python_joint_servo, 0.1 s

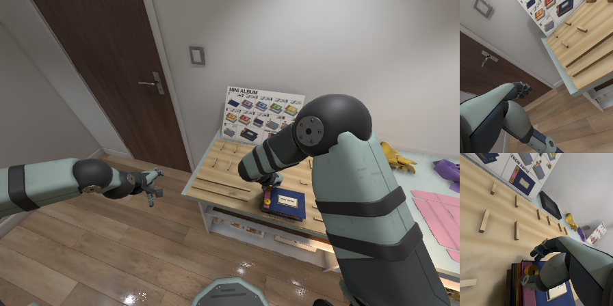R joints 133 -9 24 111 50 -11 69, 480 -188 66, -1 0 -100, 48 -88 0, 36, tips 11 14 105, 20 62 105, 5 62 105, -8 34 55. L joints 136 54 43 131 56 19 -21, 458 247 117, -1 1 -100, -100 -1 1, 81, tips 13 25 94, 18 -104 95, 4 -105 96, -11 -105 93. Torso joints 680. Base. Camera 136 -3 616, 70 -4 -71, -6 -100 0
right.servo_j([2.313, -0.161, 0.419, 1.937, 0.864, -0.197, 1.198])
right.gripper.move(0.036)
right.move_thumb(0.011, 0.014, 0.105)
right.move_index(0.020, 0.062, 0.105)
right.move_middle(0.005, 0.062, 0.105)
right.move_ring(-0.008, 0.034, 0.055)
left.servo_j([2.380, 0.938, 0.754, 2.279, 0.974, 0.339, -0.373])
left.gripper.move(0.081)
left.move_thumb(0.013, 0.025, 0.094)
left.move_index(0.018, -0.104, 0.095)
left.move_middle(0.004, -0.105, 0.096)
left.move_ring(-0.011, -0.105, 0.093)
torso.move(0.680)
base.move(0.000, 0.000, 0.000)

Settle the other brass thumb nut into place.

right.servo_j([2.323, -0.160, 0.423, 1.938, 0.865, -0.203, 1.194])
right.gripper.move(0.035)
right.move_thumb(0.012, 0.016, 0.105)
right.move_index(0.020, 0.061, 0.105)
right.move_ring(-0.008, 0.034, 0.056)
left.servo_j([2.381, 0.939, 0.754, 2.280, 0.975, 0.339, -0.372])
left.move_thumb(0.013, 0.026, 0.094)
left.move_index(0.018, -0.103, 0.095)
left.move_ring(-0.011, -0.104, 0.093)
